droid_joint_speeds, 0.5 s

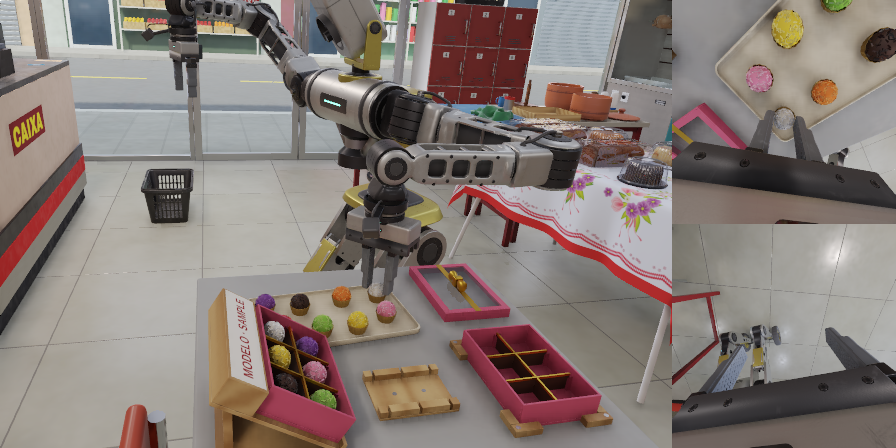R joints -8 122 25 107 -55 95 -153, 352 -354 241, 0 0 -100, 0 -100 0, 110. L joints 102 106 -102 124 -93 91 46, 270 439 37, 0 0 -100, 46 -89 0, 28. Torso joints 323. Camera 748 1056 455, -49 -78 -38, -86 51 6

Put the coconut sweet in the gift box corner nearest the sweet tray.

[-0.01, -0.02, -0.01, 0.03, -0.02, -0.02, 0.01, 0.00, 0.25, 0.12, 0.15, -0.19, 0.09, 0.37, -0.31, 0.76, 0.013]
